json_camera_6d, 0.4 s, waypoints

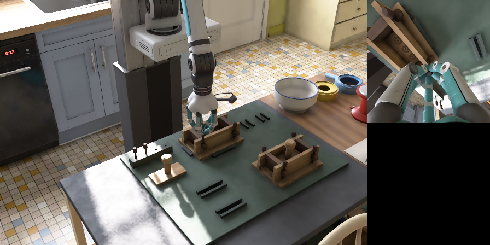R 67 22 1412, 4 82 57, -83 35 -44, 10, tips 0 -12 147, 13 -4 146, 8 12 146, -7 10 147, -11 -3 146. Base. Camera 956, -2 -82 -57
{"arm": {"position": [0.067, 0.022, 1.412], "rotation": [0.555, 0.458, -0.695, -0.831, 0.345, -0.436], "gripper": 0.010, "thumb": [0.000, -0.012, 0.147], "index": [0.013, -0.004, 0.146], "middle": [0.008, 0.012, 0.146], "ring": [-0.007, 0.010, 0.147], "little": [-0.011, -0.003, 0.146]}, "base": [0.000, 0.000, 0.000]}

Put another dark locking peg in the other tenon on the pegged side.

{"arm": {"position": [0.067, 0.043, 1.427], "rotation": [0.555, 0.458, -0.695, -0.831, 0.345, -0.436], "gripper": 0.000, "thumb": [0.000, -0.001, 0.141], "index": [0.000, 0.001, 0.138], "middle": [0.000, 0.000, 0.138], "ring": [0.002, -0.002, 0.139], "little": [0.000, 0.000, 0.139]}, "base": [0.000, 0.000, 0.000]}
